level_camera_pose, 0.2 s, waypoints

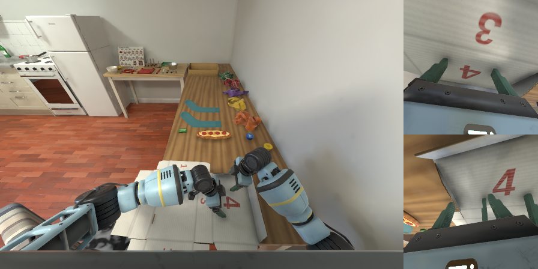R 143 576 340, -26 95 17, -6 16 -99, 77. L 92 621 260, 45 89 -2, 6 0 100, 101. Base. Head 0 41. Camera 639, 0 66 76, 100 0 0
R536644335474595517494516401077 L523655315545589498506500600101 B500500500 E500500

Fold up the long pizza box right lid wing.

R535654333474595515494513401079 L523659315544590499505499600101 E500501
